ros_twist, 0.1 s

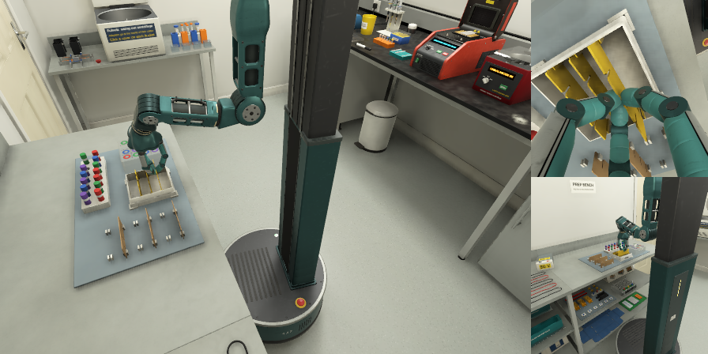R 391 -33 80, -1 2 -100, -67 75 2, 0, tips 0 -6 153, 9 5 152, -6 4 152. Base. Camera 238 793 705, -19 -73 -65, -97 25 0

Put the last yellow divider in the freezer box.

twist: {linear: {x: -0.004, y: 0.009, z: -0.044}, angular: {x: -0.25, y: 0.02, z: 0.00}}
gripper: {position: 0.002}
thumb: {thumb_x: 0.000, thumb_y: 0.000, thumb_z: 0.000}
index: {index_x: 0.000, index_y: 0.000, index_z: 0.000}
middle: {middle_x: 0.000, middle_y: 0.000, middle_z: 0.000}
cmd_vel: {linear: {x: 0.000, y: 0.000}, angular: {z: 0.00}}
